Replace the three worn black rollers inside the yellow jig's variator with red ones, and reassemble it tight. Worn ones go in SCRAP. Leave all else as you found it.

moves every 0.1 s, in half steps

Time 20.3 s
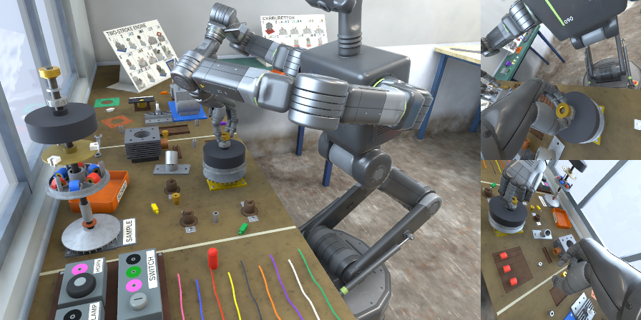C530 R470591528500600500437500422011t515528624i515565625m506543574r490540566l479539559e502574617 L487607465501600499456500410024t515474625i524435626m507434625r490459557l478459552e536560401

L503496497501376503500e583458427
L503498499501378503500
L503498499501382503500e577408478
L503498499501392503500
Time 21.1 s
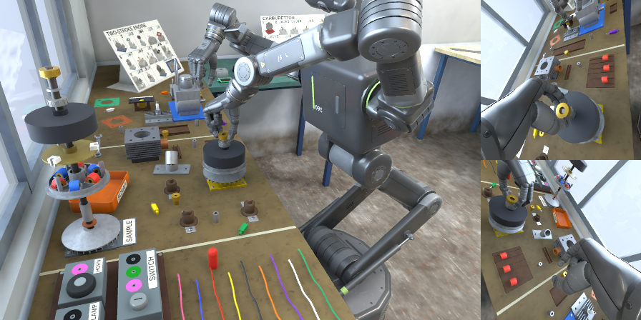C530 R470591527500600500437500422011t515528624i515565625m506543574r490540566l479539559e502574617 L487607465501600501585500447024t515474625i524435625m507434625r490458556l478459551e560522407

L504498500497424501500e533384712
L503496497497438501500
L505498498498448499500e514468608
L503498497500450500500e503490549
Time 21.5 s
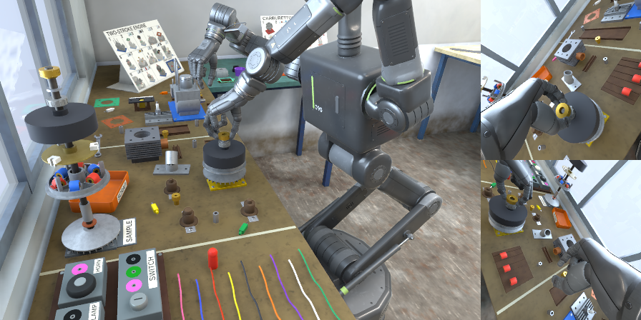C530 R470592528500600500437500422011t515528624i515565625m506543574r490540566l479539559e501574617 L487607465501600500599499489024t515474625i524435625m506433625r490457556l478459551e565506439

L503498497499448502500t506484496e495498526
L503498497497428501500e487502531
L503498499498402499500e467514525
L502498501498382499500t502485496e442528512
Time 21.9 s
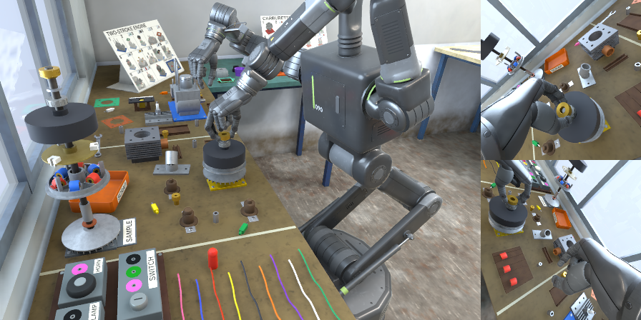C530 R470591528500600500437500422011t515528624i515565625m506543574r490540566l479539559e501574617 L487607465500600501593500536025t518474625i524434626m507434625r490457556l478459551e563506444

L502498501498378499500e424544500
L502498501498376499500e409558494
L502498501500376500500e402574486
L502496501500376500500e402588480
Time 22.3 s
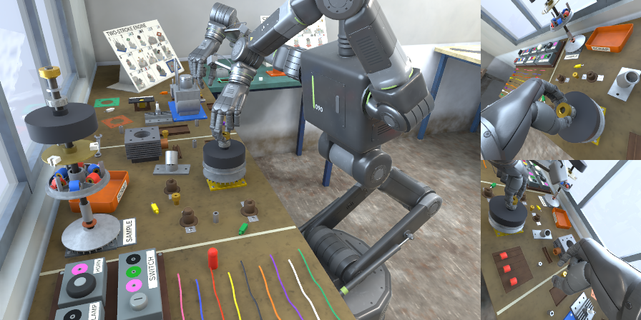C530 R470591528500600500437500422011t515528624i515565625m506543574r490540566l479539559e501574617 L487607465500600500536500593025t517474625i524435626m506434625r490457556l478459551e547517443

L503498499500376500500e404602474
L503498499501376498500e410612470
L503498499499378497500t502487497i498508498m499506498e431600477
L503496499499412497500t501494499i499504499m500503499
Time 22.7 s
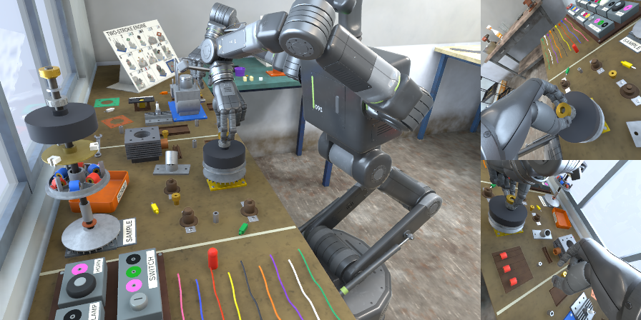C530 R470592528500600500437500422011t515528624i515565625m506543574r490540566l479539559e501574617 L487607465499600500455499590025t517474625i524434626m506434625r490457556l478459551e531536437

L503494499t500501500i500499500m500499500
L504494500500490500500
Lt501502500i500498500m500498500
Lt501502500i500498500m500498500
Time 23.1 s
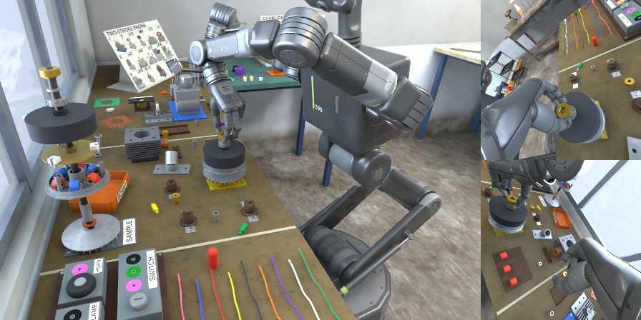C530 R470591528500600500437500422011t515528624i515565625m506543574r490540566l479539559e501574617 L487606465500600499440500580029t516476625i524433626m506432625r490457556l478459551e529539437

Lt500504500i500495500m500496500r500500501
Lt499505500i500494500m500495500r500501502l500501504
Lt499503500r500502506l500501503
Lr500501504l501502506
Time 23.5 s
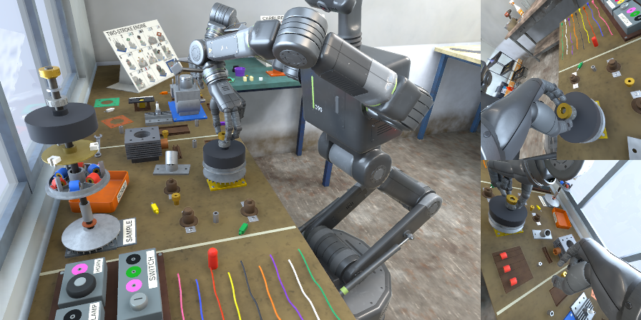C530 R470592528500600500437500422011t515528624i515565625m506543574r490540566l479539559e501574617 L487606465500600500440500580039t516481625i524427626m506427625r490459558l478459554e529539437

L503498499500506500500r500501507l501501504
L503500499501542498500t499500500i499500500l500500503e499512478
L503500497501586498500l500500502e494532447
L503498497500614500500r500500502e501530431
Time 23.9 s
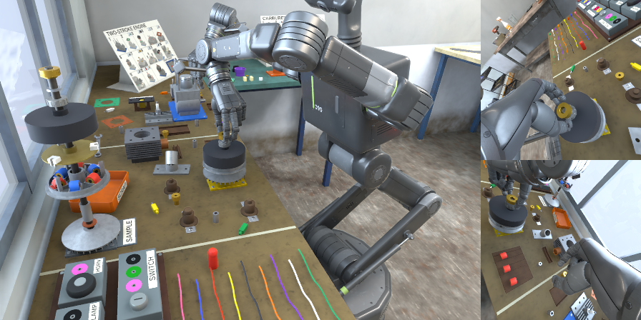C530 R470592528500600500437500422011t515528624i515565625m506543574r490540566l479539559e501574616 L488606465501600500464500593039t515481625i524426626m506426625r490460565l478460558e529541433

L501496498501620503500e519502436
L502496501501622503500l501500501e537472444
L504498502500622500500
L504498500500624500500
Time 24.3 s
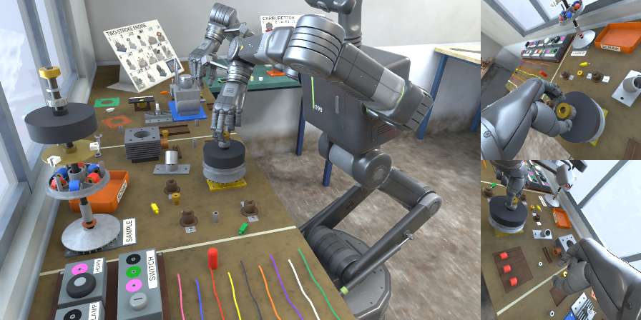C530 R470592528500600500437500422011t515528624i515565625m506543574r490540566l479539559e501574616 L487606465500600500544500590039t515481625i523426626m506426625r490460566l479461559e534539420

L503498499500624500500
L502500496500624500500
L503498499500622500500
L503498499502618501500e556554404
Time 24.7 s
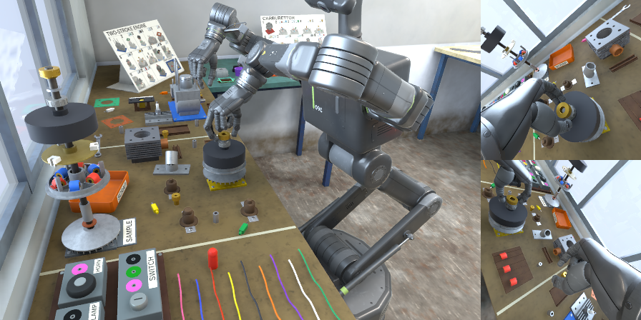C530 R470591527500600500437500422011t515528624i515565625m506543574r490540566l479539559e501574616 L487606465501600500596499528039t515481625i523426626m506426625r490460566l479461560e544545400

L503498499502614501500
L502500496502606501500e541552439
L501500498502602501500
L501498498502596501500
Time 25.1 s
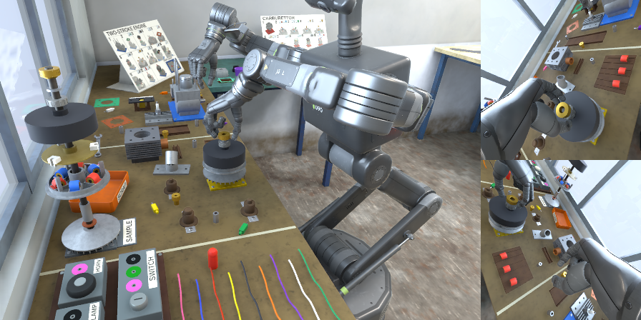C530 R470591528500600500437500422011t515528624i515565625m506543574r490540566l479539559e502574617 L488606465500600499589500455039t515481625i523426626m506426625r490460566l479461560e552555387

L500498500502594501500e489578485
L501498498500594500500e473592497
L501500498500600500500
L503502499500608500500
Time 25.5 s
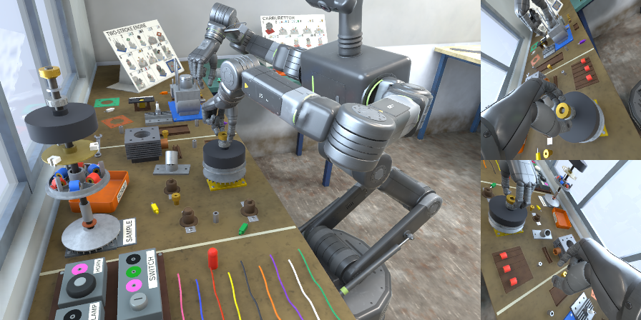C530 R470592528500600500437500422011t515528624i515565625m506543574r490540566l479539559e502574617 L487606465500600500545499411039t515481625i523426626m506426625r490460566l479461560e548571386

L503498499500618500500
L503498499500622500500
L503498499500624500500e425508583
L502500501500624500500e430488592
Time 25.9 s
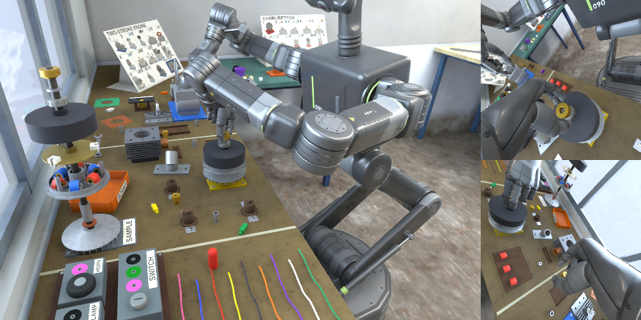C530 R470592528500600500437500422011t515528624i515565625m506543574r490540566l479539559e502574617 L487607465500600500467500406039t515481625i523426626m506426625r490460566l479461560e535577398

L502498501499624502500e440454594
L503498499499622502500e454426593
L503498497497624501500t500493500i500506500m500505500e463414597
L503498499497620501500e479396600
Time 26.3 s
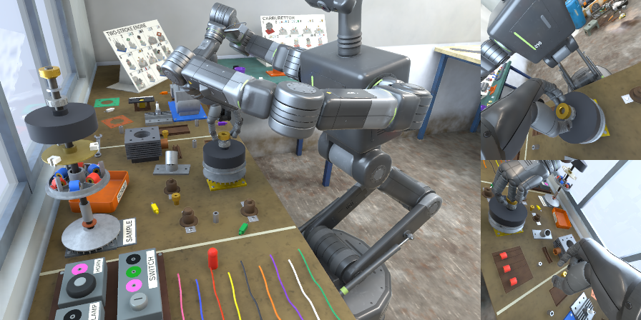C530 R470592528500600500437500422011t515528624i515565625m506543574r490540566l479539559e502574617 L488607465500600501408500461037t515479625i523427626m506427625r490460566l479461560e525566416

L503498499499620502500t500493499i500506499m500505500e492390599
L502496496499620502500t499499499i500507499m500505500e506396594
L503498497500604500500i500506500m500505500e508432567
L503496499498564499500i500499500m500505500
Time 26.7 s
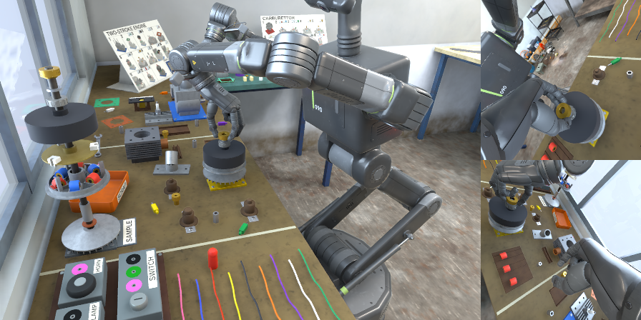C530 R470591528500600500437500422011t515528624i515565625m506543574r490540566l479539559e502574617 L487607465500600500407500537028t516476625i524434626m506434626r490460566l479461560e526547433

Lt500494499i500501499m500501499
Lt500488497i499503498m500502498r500500497l500500498
Lt500487497i499505499m500503498
L503498499499498502500t500490498r500500497l501500497
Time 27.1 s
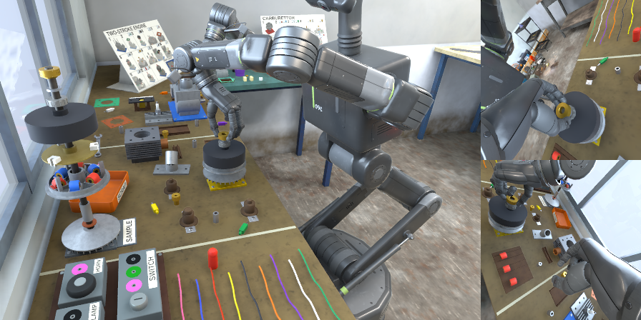C530 R470592528500600500437500422011t515528624i515565625m506543574r490540566l479539559e501574617 L487607465501600500412501547026t515474624i523433625m506433625r490460564l479461558e526546434

L504498500501462503500m500505498r500500497
L504498500501418503500r500500497l501499498e493538460
L503498499502386501500r500500497l500500498e492568431
L503498497501378498500e503566416
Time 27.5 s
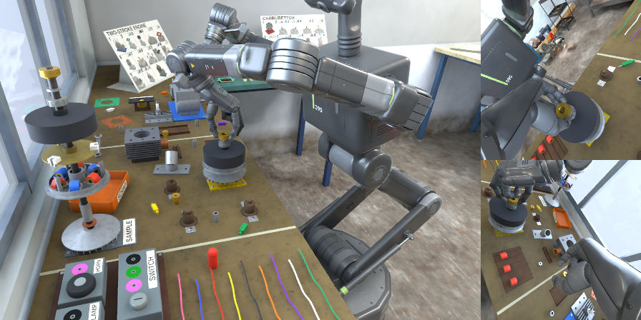C530 R470592528500600500437500422011t515528624i515565625m506543574r490540566l479539559e501575616 L487607465499600500400499504026t515474624i523434625m506434625r490460561l479460555e525553427

L503496497500376500500t501489498r500500497l500500498
L504498500500378500500t502488497i499506498m500506498l500499498
L503498499500376500500t503486497i499506498m500507498r500499497l500499498e547524400
L503498497502378501500l500499498
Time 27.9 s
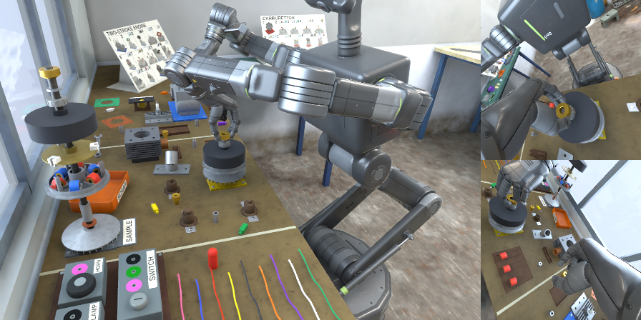C530 R470591528500600500437500422011t515528624i515565625m506543574r490540566l479539559e502574617 L487607465500600499430500429025t515474624i523434625m506434625r490460558l478459553e531558409

L503498497502376501500
L503498499501376503500r500499499l500499499e580472419
L503498499499376502500
L504498500499378502500e580420465
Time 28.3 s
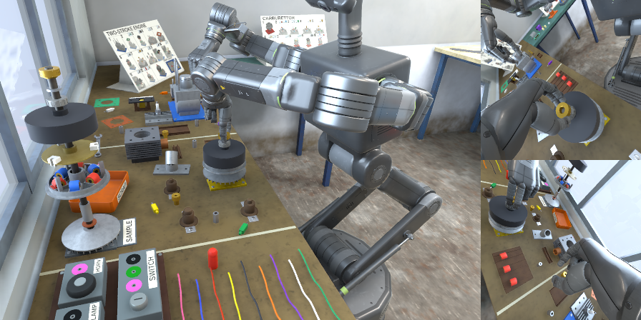C530 R470591528500600500437500422011t515528624i515565625m506543574r490540566l479539559e502574617 L487607465501600499506499400025t516473624i523433625m507434625r490458556l478458551e546555393

L504498500501388503500r499498499
L504496500501398503500e561382526
L504498500501406503500
L504498502499410502500e542344620
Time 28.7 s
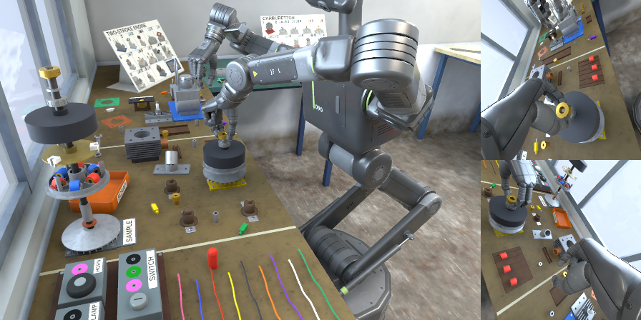C530 R470591527500600500437500422011t515528624i515565625m506543574r490540566l479539559e502574617 L487607465501600500571500429025t516474624i523434625m507434625r490457556l478458551e557534396

L506498502500410500500
L504498500498418499500
L505498498497432501500
L503498497497446501500e521448648
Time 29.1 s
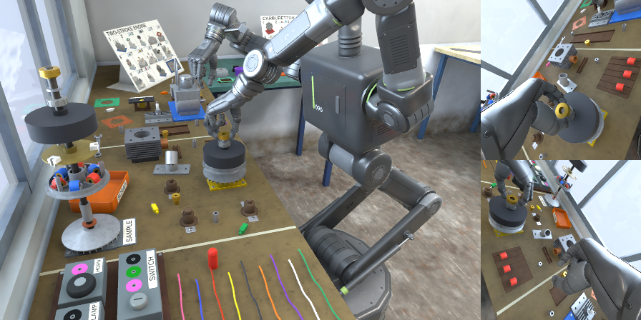C530 R470592528500600500437500422011t515528624i515565625m506543574r490540566l479539559e502574617 L487607465501600501597499476025t514474624i523434625m506434625r490457556l478458551e564508430

L503498497499452502500e509478585
L503498497499452502500e502494540
L503498497497446501500e496498529
L503498497498422499500e482504532
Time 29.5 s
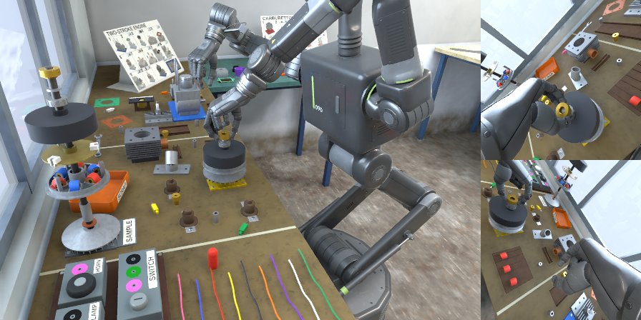C530 R470592527500600500437500422011t515528624i515565625m506543574r490540566l479539559e501574616 L487607465500600501600500510025t515474624i523434625m507434625r490457556l478458551e565506442

L503498499498396499500e461516525
L503498499497382501500t502488497m499506498e437532510
L503498499497376501500t502487496m499507497e418550498
L503496499500376500500e408564491
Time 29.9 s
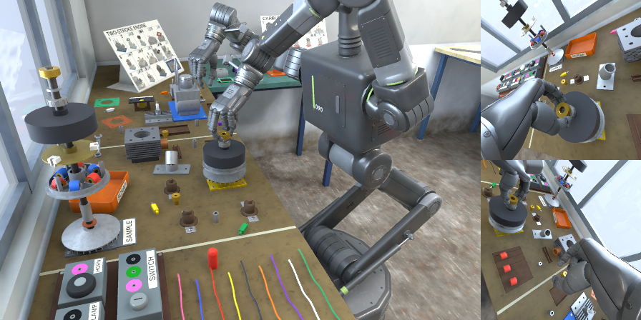C530 R470591528500600500437500422011t515528624i515565625m506543574r490540566l479539559e501574617 L487606465500600500566500575025t516474624i523433625m506434625r490457556l478458551e555511444

L503496499500376500500e402578484
L503494499500376500500m500506498e403590478
L503494499500376500500e409600474
L503492499500376500500e418610469
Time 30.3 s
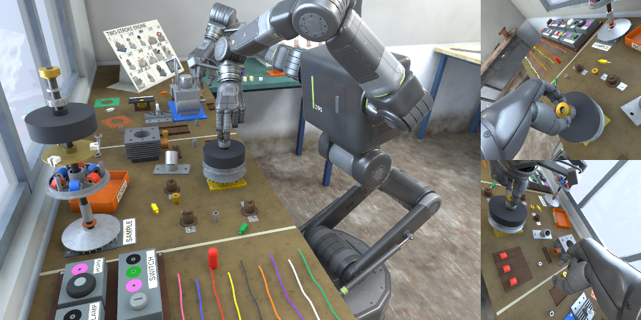C530 R470592528500600500437500422011t515528624i515565625m506543574r490540566l479539559e501574616 L487606465500600500489500599025t517473624i523433625m506434625r490457556l478458551e537527440

L503492497501386498500e442584482
L503492497501428498500e470544498
L503492497498470499500e491512507
Lt500487497i500507498
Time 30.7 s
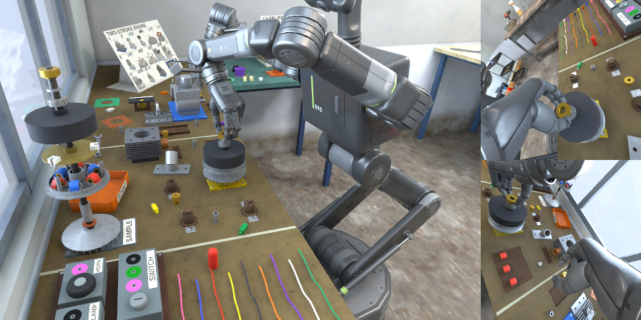C530 R470592528500600500437500422011t515528624i515565625m506543574r490540566l479539559e502574617 L487606465501600500440500580025t517474624i523433625m506434625r490457556l478458551e529538437

hold
Lt500488497
L503494499t500494499i499503500m500503499
L503496499t501500500i499499500m500499500
Lt500501500i499498500
Lt500501500i500498500m500498500
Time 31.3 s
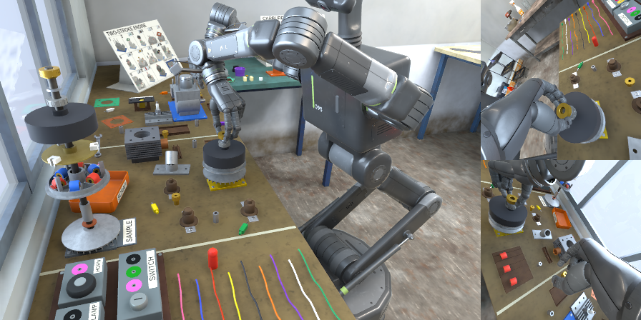C530 R470591528500600500437500422011t515528624i515565625m506543574r490540566l479539559e501574617 L487606465500600500440500580028t517476625i523432625m506433625r490457556l478458551e529538438

L503498499500530500500t500501500i500498500m500498500e498510484
L504500500500574500500t500503500i500496500m500496500e494530452
L503500497502608501500t499504500i500496500m500494500r500501502l500500502e500530435
L503498499502620501500i500496500r500502506l501502505
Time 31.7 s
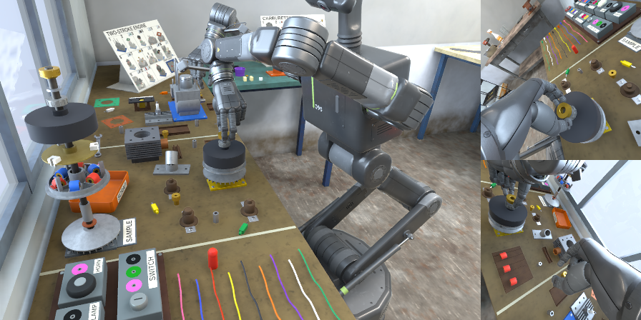C530 R470592528500600500437500422011t515528624i515565625m506543574r490540566l479539559e501574617 L487606465501600500477500597035t517478625i523429625m506429625r490457556l478458552e529542430

L503498499499622502500r500502504l500501503
L504496502499624502500m501499500r500502506l501502505
L502498501500622500500t499500500r500501505l501501504e542496418
L503498499500622500500l501501503
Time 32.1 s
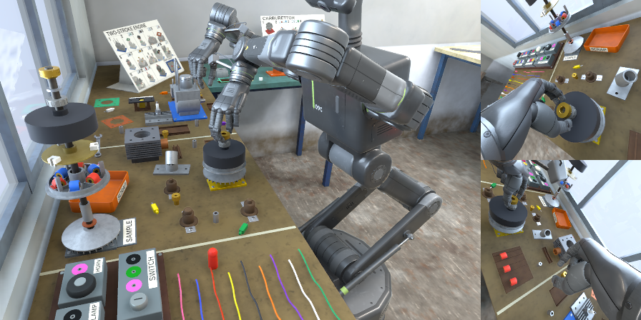C530 R470591528500600500437500422011t515528624i515565625m506543574r490540566l479539559e501574617 L487606465500600500557500582039t516480625i523426625m506426625r490460563l478461558e535541416

L503498499500622500500l500500502e553522403
L503498497500622500500r500500501l500500501
L503498499500620500500e558544405
L503498499502616501500
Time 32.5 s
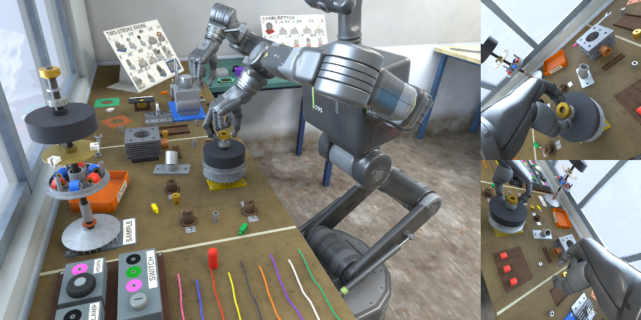C530 R470592528500600500437500422011t515528624i515565625m506543574r490540566l479539559e501574617 L487606465501600499599499514039t515480625i523426625m507426625r490460566l478461559e546547397

L503498499502610501500
L501500498502604501500
L499498497502598501500
L501498498501594498500
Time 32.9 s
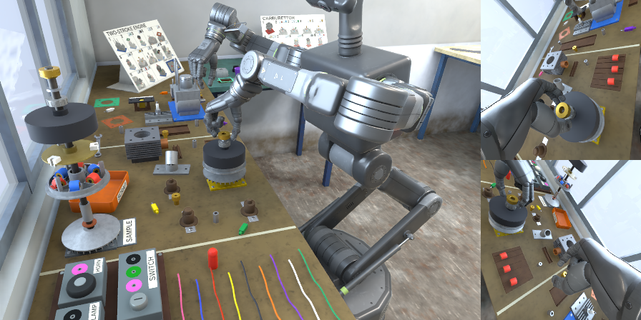C530 R470592528500600500437500422011t515528624i515565625m506543574r490540566l479539559e502574617 L488606465500600499584500446039t515480625i523426625m507426625r490460566l478461559e552558386

L501498498500594500500e478584495
L503498499500598500500
L503500499502606501500
L503498499500616500500
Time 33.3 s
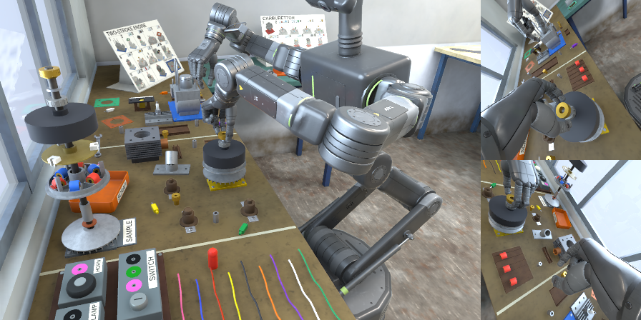C530 R470592528500600500437500422011t515528624i515565625m506543574r490540566l479539559e502574617 L487606465500600500533499406039t515480625i523426625m507426625r490460566l478461559e546572388

L503500499500622500500
L502498501500624500500
L502498501500624500500e426498590
L503498499500624500500e439462591
